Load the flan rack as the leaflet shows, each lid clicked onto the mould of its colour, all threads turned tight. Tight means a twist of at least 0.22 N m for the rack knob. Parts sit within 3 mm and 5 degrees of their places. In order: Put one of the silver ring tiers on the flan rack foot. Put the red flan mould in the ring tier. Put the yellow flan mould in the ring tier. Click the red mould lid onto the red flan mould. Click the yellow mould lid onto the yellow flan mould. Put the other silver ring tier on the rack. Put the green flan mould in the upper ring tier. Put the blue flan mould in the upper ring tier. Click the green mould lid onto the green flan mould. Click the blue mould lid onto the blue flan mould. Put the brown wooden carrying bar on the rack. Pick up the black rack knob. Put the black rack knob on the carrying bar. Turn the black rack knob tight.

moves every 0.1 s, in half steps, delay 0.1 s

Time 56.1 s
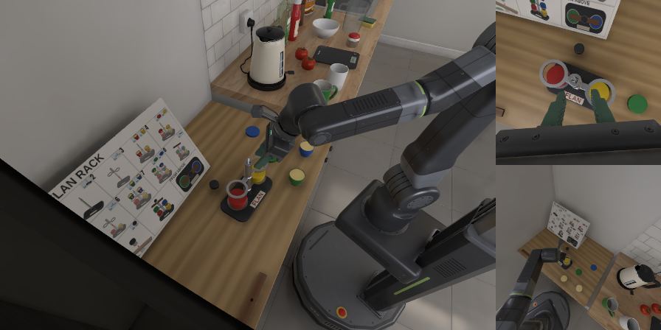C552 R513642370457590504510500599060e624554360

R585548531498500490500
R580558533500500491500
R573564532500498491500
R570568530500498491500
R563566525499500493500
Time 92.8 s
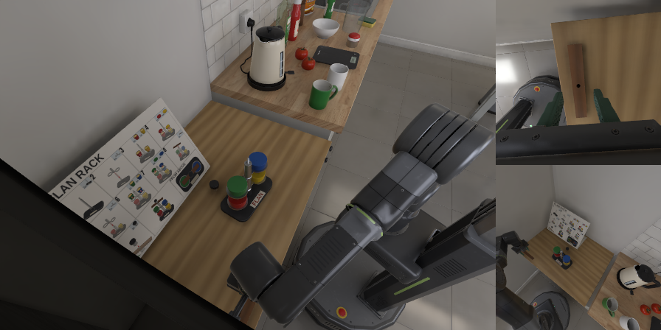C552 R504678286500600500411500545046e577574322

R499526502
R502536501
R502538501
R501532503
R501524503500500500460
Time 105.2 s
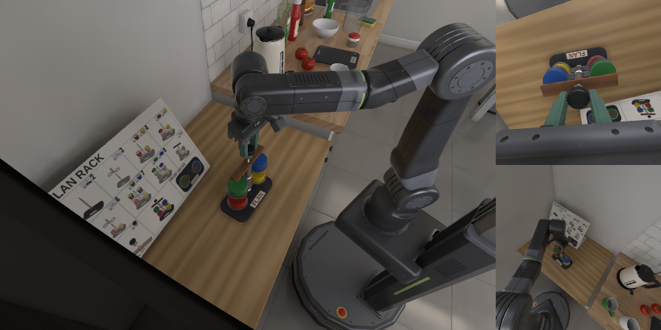C552 R502633368501600500439501421033e592560358

R502510501
R504510502
R504510502
R502508501
R503508499
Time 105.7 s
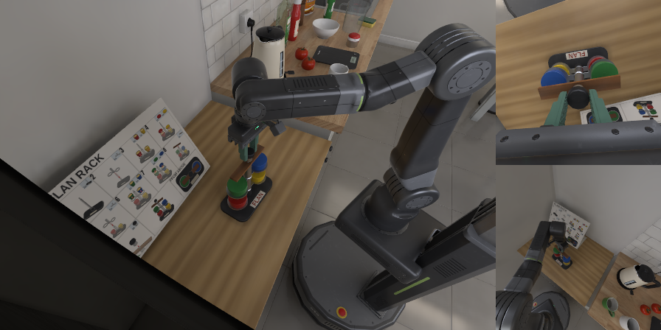C552 R501636368500600500439500421033e592560358

R503506499
hold
hold
R504498500500544500500
R504498502500590500500
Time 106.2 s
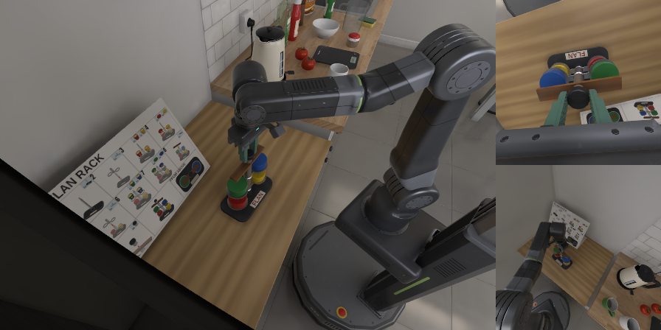C552 R501637368500600500435501424033e591560358

R504498502500606500500
R504498500500606500500
R504498500500606500500
R504498500500606500500
R504498500502606501500
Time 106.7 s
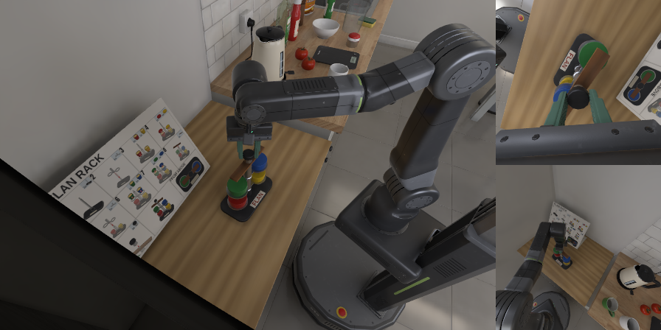C552 R501638368500600500401500514033e591560358

R504498500502606501500
R504498500500606500500
R504498500500606500500
R504498500502606501500
R504498500502606501500
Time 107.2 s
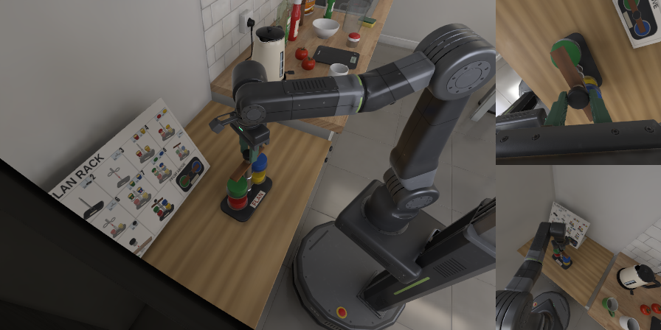C552 R502638368501600500460500592033e592560358

R504498500502606501500
R504498500502606501500
R504498500502606501500
R504498500503606499500
R504498500501606498500
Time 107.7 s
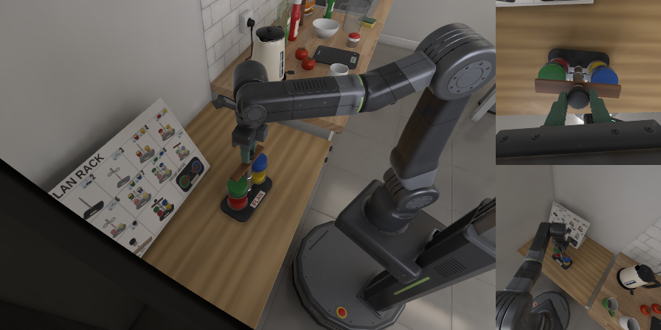C552 R502638368500600500558500582033e592560358

R504498500501606498500
R504498500501606498500
R504500500501606498500
R504498502501606498500
R504498502501606498500
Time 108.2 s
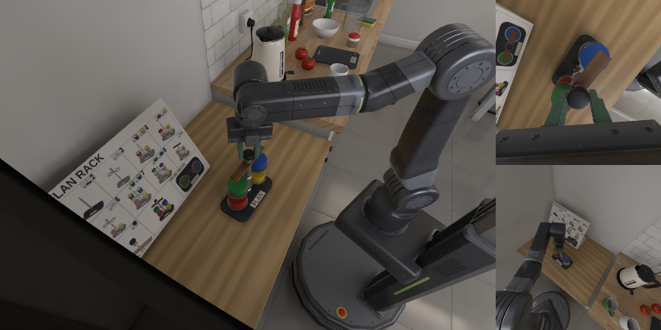C552 R501638368500600500600500494033e592560358

R504498502500606500500
R504498500500606500500
R504498502501606498500
R504498502501598498500
R504498500500562500500
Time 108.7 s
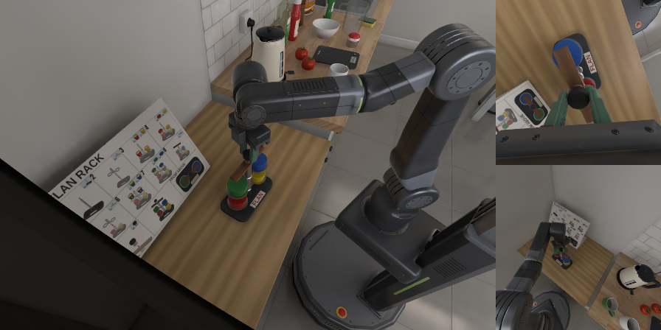C552 R501638368500600500547500412033e591560358

hold
hold
hold
R503498499500500500500
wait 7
R502498501500500500511
hold
hold
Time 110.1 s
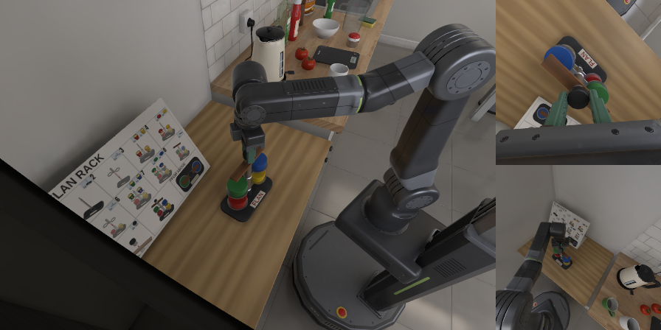C552 R501638368500600500530500405033e591560358

hold
hold
hold
R504500500500490500500
R504500500500450500500
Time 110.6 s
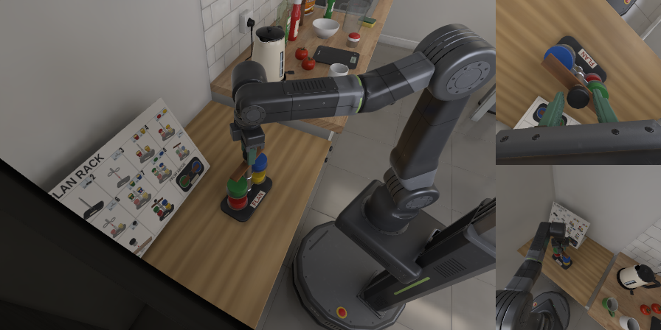C552 R501638368500600500533500406044e591560358

R504498502500410500500
R504498502500396500500
R504498502500394500500
R502498501500392500500
R502498501498394499500
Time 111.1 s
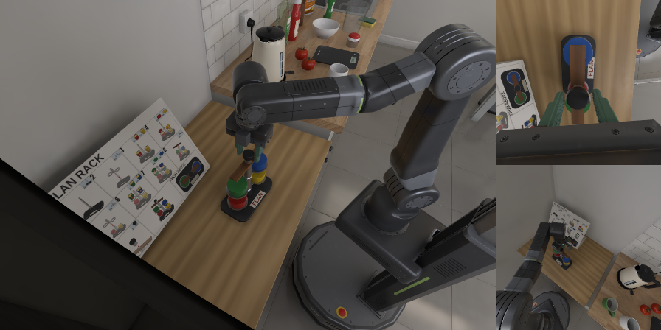C552 R502638368500600501596500473044e592560358

R502500501498394499500
R504500502500394500500
R504498502500394500500
R502498501500394500500
R502498501500394500500
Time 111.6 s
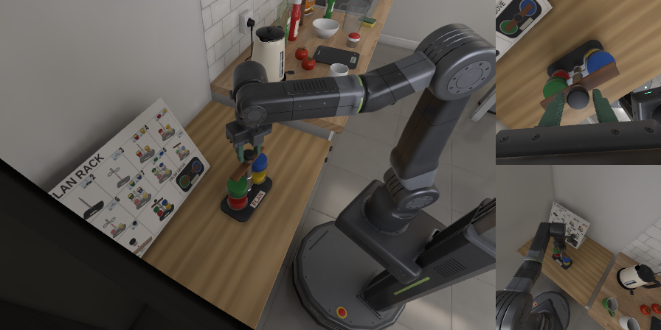C552 R501638368500600500573500568044e591560358

R503498499500392500500
R502498501500392500500
R504500502500394500500
R504500502500394500500
R502498501500394500500
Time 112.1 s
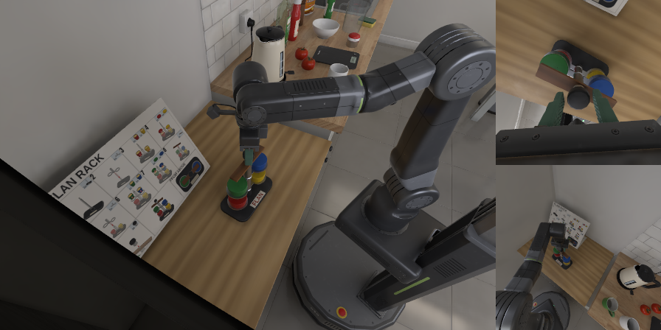C552 R502638368500600500479500598044e592560358

R502498501500394500500
R502498501500394500500
R502498501500394500500
R504498502500394500500
R504498502500394500500
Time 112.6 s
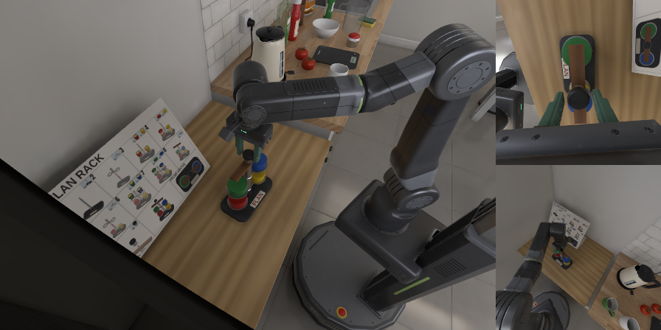C552 R502638368500600500406500533044e592560358

R502498501500394500500
R503500499500394500500
R503500499500404500500
R504498502500442500500
hold
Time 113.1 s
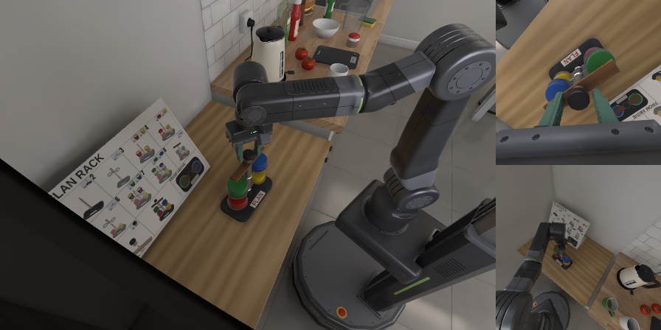C552 R502638368500600500413500450044e592560358

hold
R502498501500500500460
R502498501500500500460
R502500501500500500460
R502500501500500500462
hold
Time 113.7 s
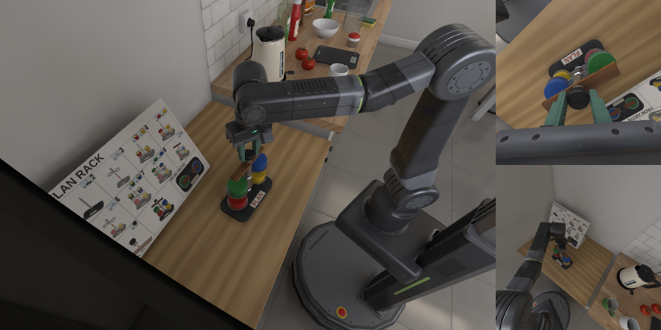C552 R501638368500600500414500449033e591560358

hold
R504500502500512500500
R504500502500550500500
R504500502500588500500
R504500502500604500500
R504500502500608500500
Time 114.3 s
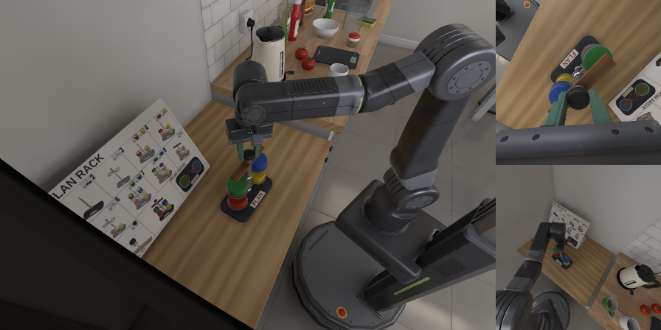C552 R501638368500600500400500493032e591560358

R504500502500608500500
R504500500502608501500
R504500500502608501500
R504500500500606500500
R504500500500606500500
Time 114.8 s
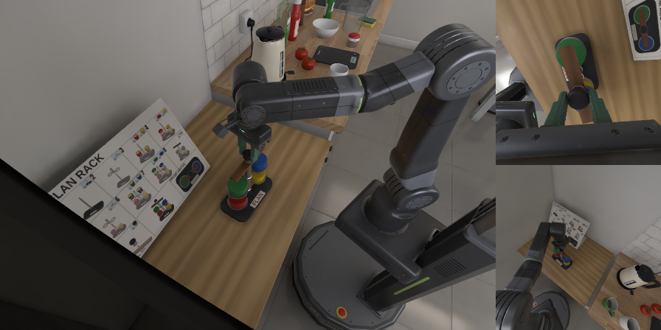C552 R501638368500600500443500582033e591560358

R504500500500608500500
R504500500502608501500
R504500500502608501500
R504500500500608500500
R504500500501606498500
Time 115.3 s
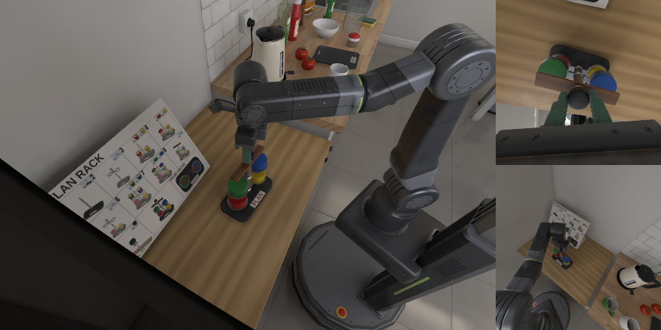C552 R501638368500600500541500591033e592560358

R504500500501606498500
R504500500500608500500
R504500500500608500500
R504500500500608500500
R504500500500608500500
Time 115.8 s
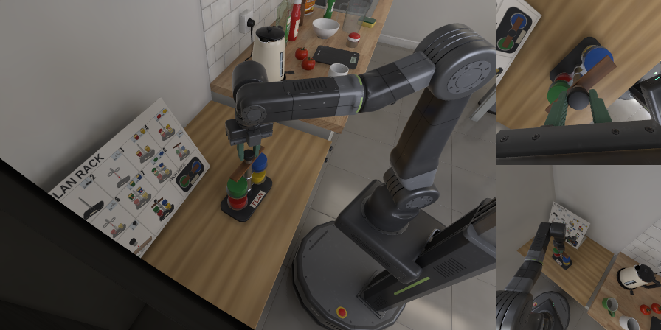C552 R501638368500600500599500513032e592560358

R504500500500606500500
R503500499500606500500
R503500499500608500500
R503500499500608500500
R503500499500596500500
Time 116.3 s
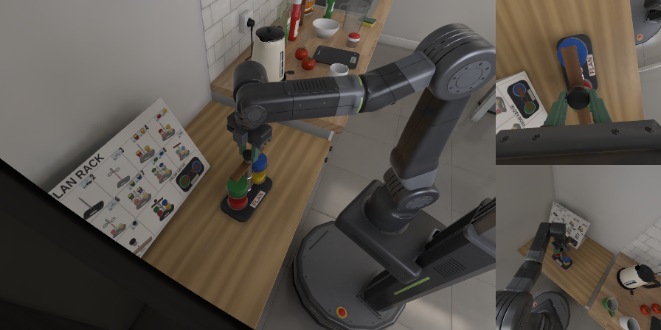C552 R501638368500600500562500421032e592560358

R503500499500556500500
R503500499500518500500
hold
hold
R503500499500500500511
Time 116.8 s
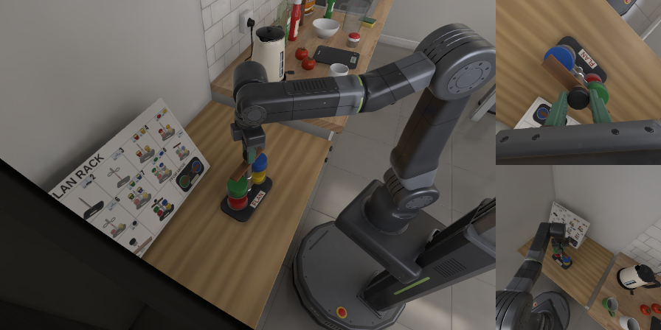C552 R502638368500600500530500405032e592560358

hold
hold
hold
R502498501
hold
R504498502500488500500
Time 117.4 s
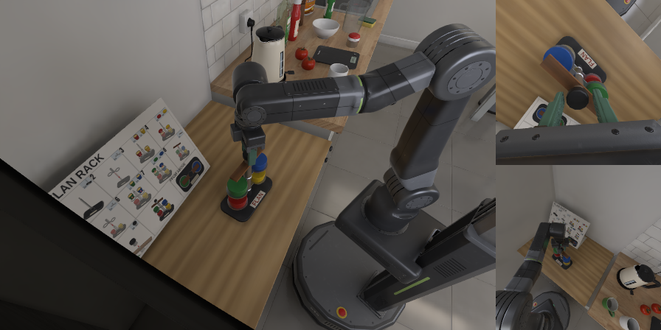C552 R501638368500600500532500405043e591560358

R504498502500450500500
R502498501500412500500
R502498501500396500500
R502500501500394500500
R504500502500394500500
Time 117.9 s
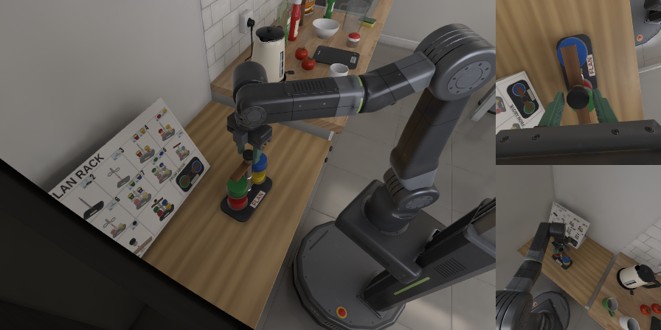C552 R501638368500600500588500453043e591560358

R504498502500392500500
R502498501498392499500
R502498501498394499500
R502498501500394500500
R504498502500394500500
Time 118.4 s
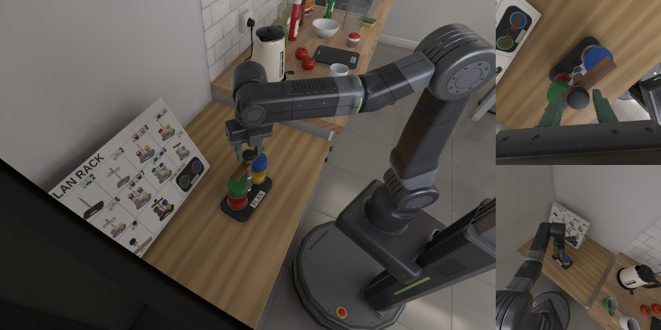C552 R501638368500600500585500552043e591560358

R504500500500394500500
R502500501500394500500
R502498501500394500500
R502498501500394500500
R502498501500394500500
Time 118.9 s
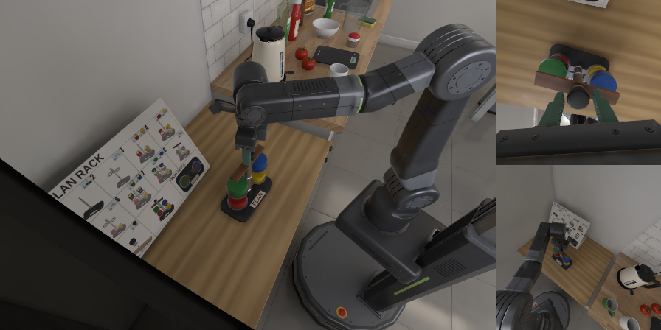C552 R502638368500600500500500600043e592560358

R502498501500394500500
R504498502500392500500
R504498502500392500500
R502500501500394500500
R502500501500394500500
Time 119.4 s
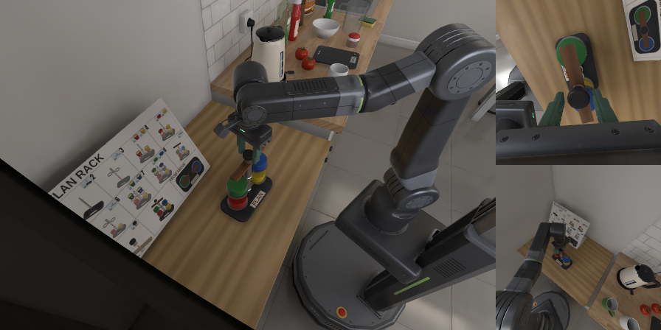C552 R502638368500600500410500543043e592560358

R503498499500394500500
R503498499500394500500
R502498501500394500500
R504498502500404500500
R504498502500444500500
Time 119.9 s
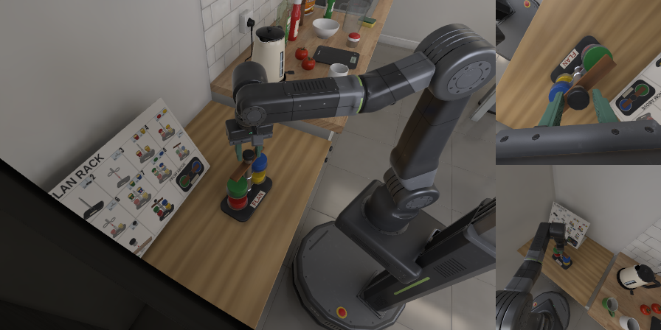C552 R502638368500600500410500456043e592560358

R502500501500482500500
R502500501
R502498501500500500460
R504498502500500500460
R504498502500500500460
hold
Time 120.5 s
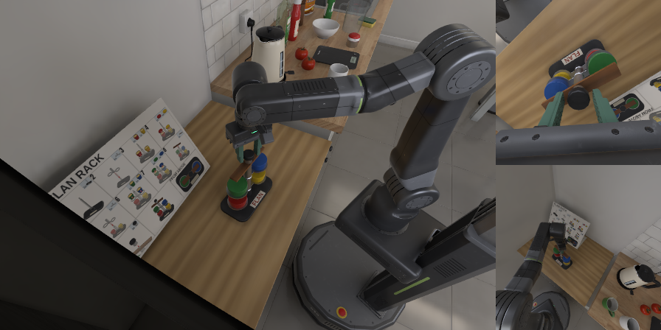C552 R502638368501600500414501449043e591560358

hold
R504500502500502500467
R504500502500512500500
R504500502500550500500
R504500502500588500500
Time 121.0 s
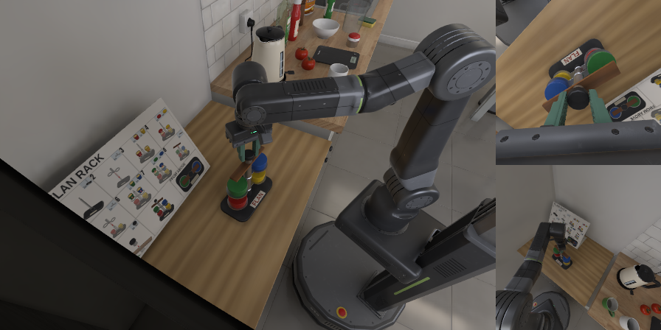C552 R501638368500600500407500464032e591560358

R504500502500604500500
R504500502500608500500
R504500502500608500500
R504500502502608501500
R504500502502608501500
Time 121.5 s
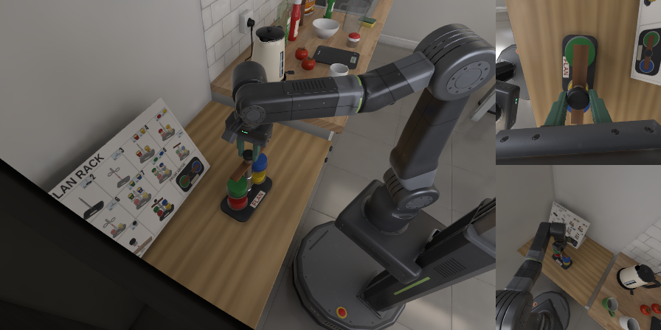C552 R501638368500600500420500560032e591560358

R504500502502608501500
R504500500502608501500
R504500500502608501500
R504500500502608501500
R504500500502608501500
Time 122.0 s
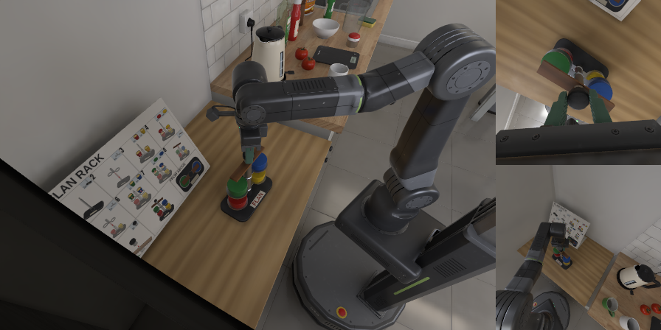C552 R501638368500600500510500599032e592560358

R504500500501608498500
R504500500501608498500
R504500500501608498500
R504500500501608498500
R504500500501608498500
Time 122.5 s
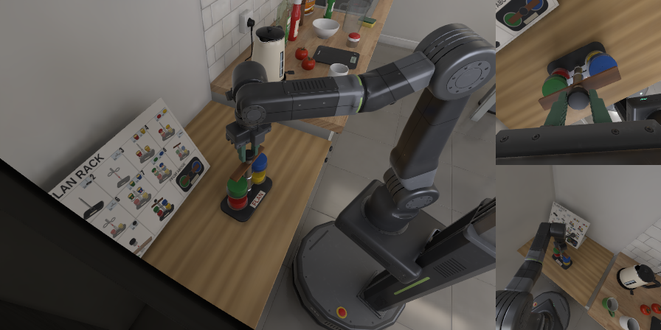C552 R501638368500600500591500542032e591560358

R504500500501608498500
R504500500501606498500
R504500500501606498500
R503500499500606500500
R503500499500606500500
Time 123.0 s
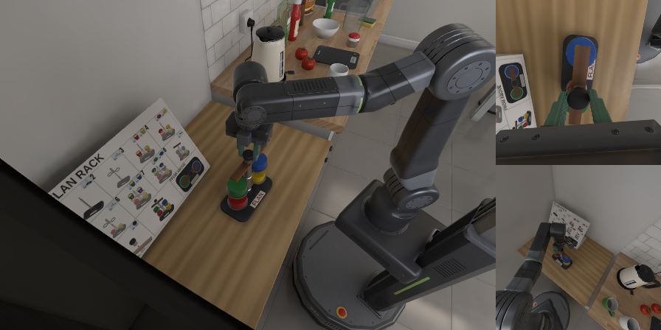C552 R502638368500600500583500444032e592560358

R503500499500608500500
R503500499500598500500
R503500499500556500500
R503500499500518500500
hold
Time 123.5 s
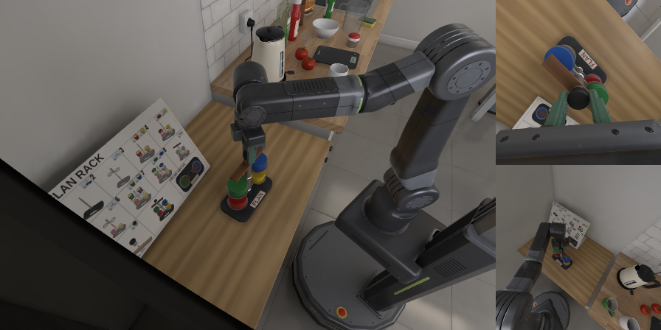C552 R502638368500600500530500405032e591560358

hold
R503500499500498500511
hold
hold
hold
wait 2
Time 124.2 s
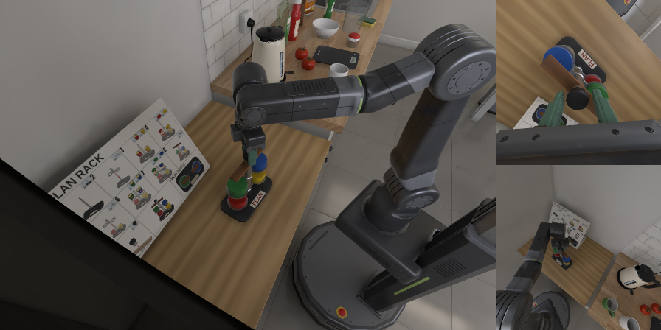C552 R502638368500600500531500405043e591560358

R503498503500490500500
R501498503500450500500
R502498501500412500500
R503498499500398500500
R504498502500396500500
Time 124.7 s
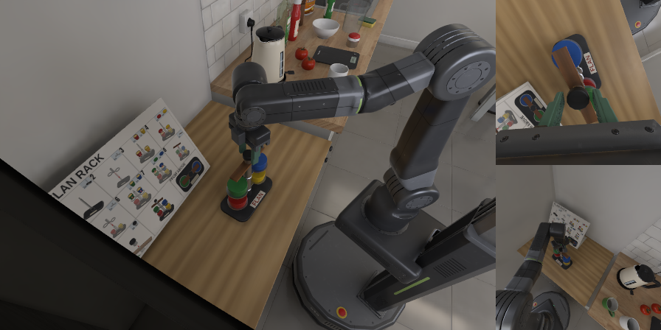C552 R502638368500600501583500444043e591560358

R504498502498394499500
R502498501498394499500
R502498501500394500500
R502500501500394500500
R504500502500394500500
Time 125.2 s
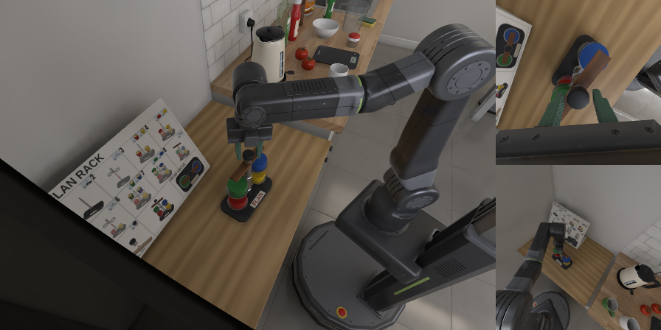C552 R502638368500600500595499532043e591560358

R502498501500396500500
R502498501498396499500
R502498501498394499500
R504498502500394500500
R504498500500394500500
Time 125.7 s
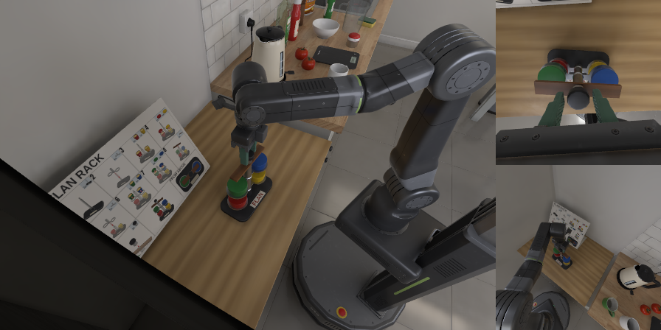C552 R502638368500600500523500597043e591560358

R503500499500394500500
R502500501500396500500
R502498501500396500500
R502498501500394500500
R502498501500394500500
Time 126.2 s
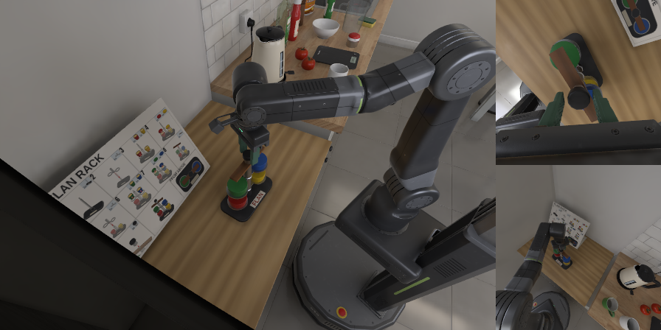C552 R502638368500600500429500570043e591560358

R504498502500396500500
R504498502500396500500
R502498501500394500500
R502500501498394499500
R502500501498404499500
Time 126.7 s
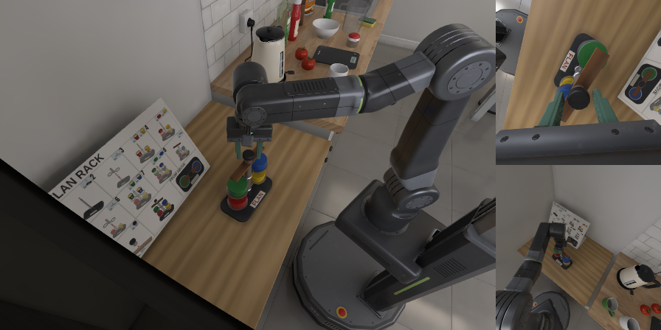C552 R502638368501600500403501477043e591560358

R504498502500444500500
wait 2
R502500501500500500460
R502500501500500500460
R502498501499500502460
hold
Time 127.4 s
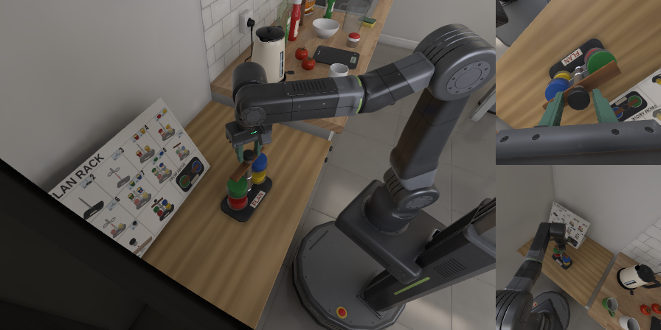C552 R502638368501600500411501454043e591560358

R502498501500500500466
hold
R504498502500510500500
R504498502500550500500
R504498502500588500500
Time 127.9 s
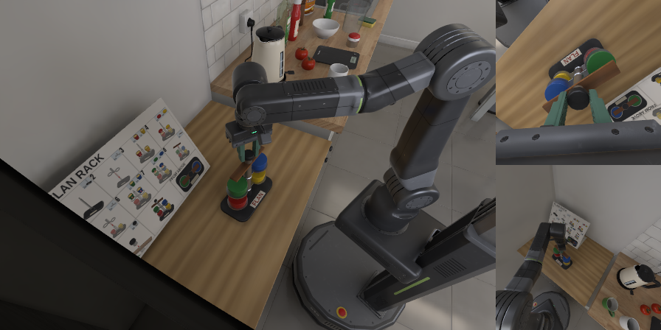C552 R501638368500600500405500469033e591560358

R504498502500602500500
R504498502500604500500
R504498502500606500500
R504498502502606501500
R504498502502606501500
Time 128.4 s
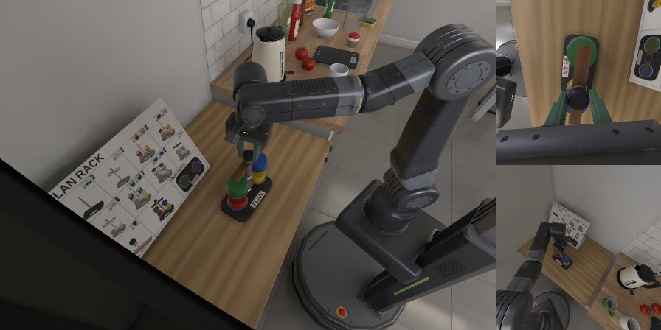C552 R501638368500600500416500554033e591560358

R504498502500606500500
R504498500500606500500
R504498500500606500500
R504498500500606500500
R504498500501606498500
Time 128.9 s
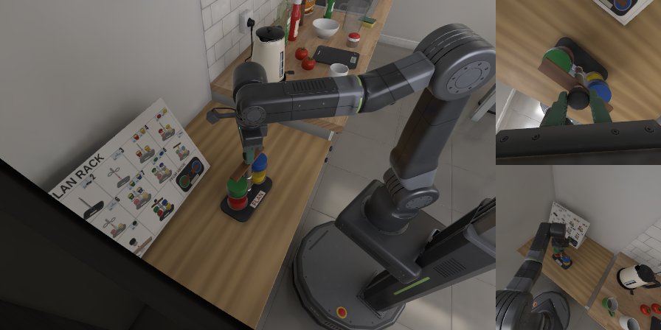C552 R501638368500600500501500600033e592560358

R504498500501606498500
R504498500502606501500
R504498500502604501500
R504498500501604498500
R504498500500606500500
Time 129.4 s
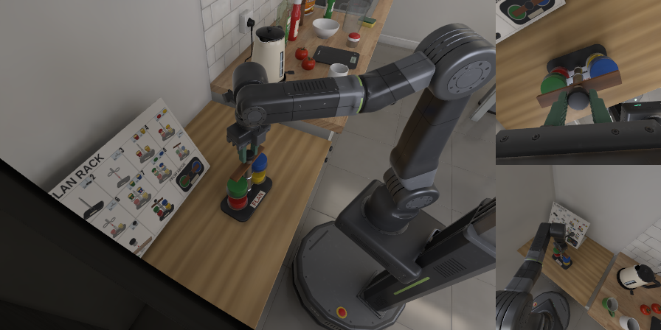C552 R501638368500600500585500552033e592560358

R504498500500602500500
R504498500500588500500
R504498500500576500500
R503498499500570500500
R503498499500570500500
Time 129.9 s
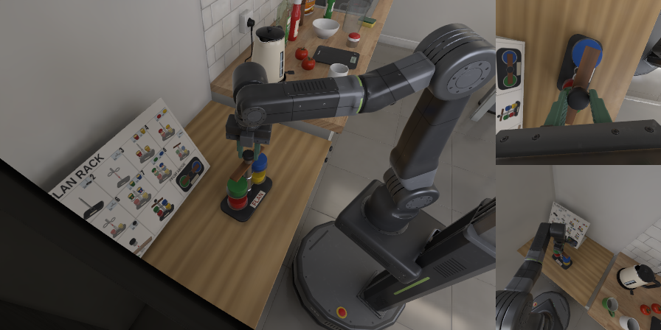C552 R501638368500600500595500470033e591560358

R503498499500570500500
R503498499500564500500
R504498500500538500500
R504498502500514500500
hold
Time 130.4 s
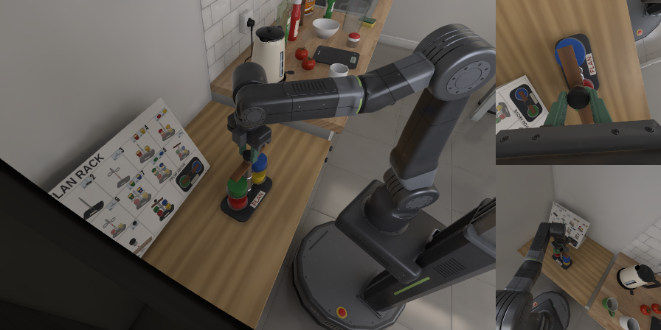C552 R501638368500600500570500429033e591560358

hold
R504498500500502500528
hold
hold
hold
hold
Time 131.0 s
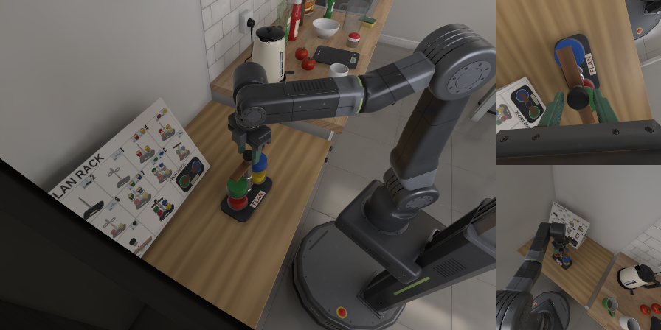C552 R502638368500600500570500428061e592560358

hold
R502494501
R505476503
R513454501
R529434498
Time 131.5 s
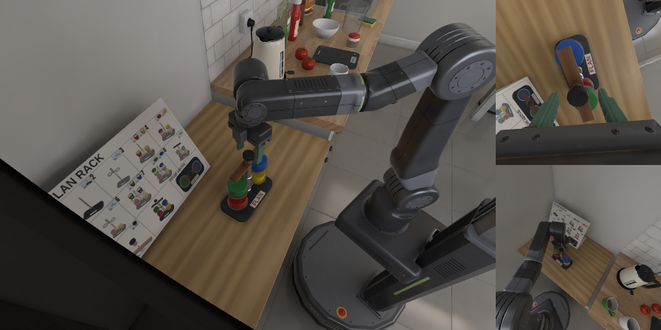C552 R503633368500600500569500428061e593559358

R547428498
R561440497
R563458498
R552474498
R538484498
